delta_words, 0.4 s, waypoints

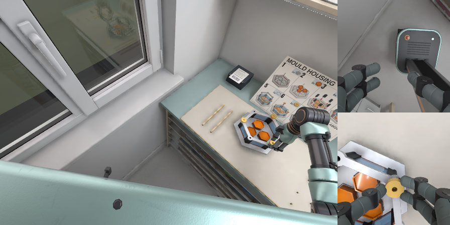R 490 717 267, 0 100 -1, -41 0 -91, 18, tips 0 -18 145, 12 17 146, -12 16 147. L -226 719 48, 0 100 0, 99 0 -15, 38, tips 0 28 146, 12 -27 147, -12 -27 147. Base. Camera 826, 0 86 52, 100 0 0

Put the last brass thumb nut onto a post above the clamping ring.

R down 6 near 1 tipaway 1 cw 1 close 15t500508496i500494498m500493498 L right 0 tipaway 0 close 1t500500500i500500500m500500500 B500500499
